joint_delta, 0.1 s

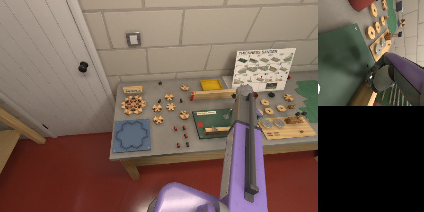R joints 5 80 174 -37 -90 51, 640 -165 47, -54 -6 -84, 40 -90 -19, 0, tips 15 35 121, 16 62 122, 7 33 81, -8 30 73, -16 31 64. Torso joints 699. Base. Camera 27 196 831, 57 20 -80, 33 -94 0

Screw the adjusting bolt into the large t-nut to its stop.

R443455467312553687500t502511497i501488497m500499496r500499496l500499496 B500500500
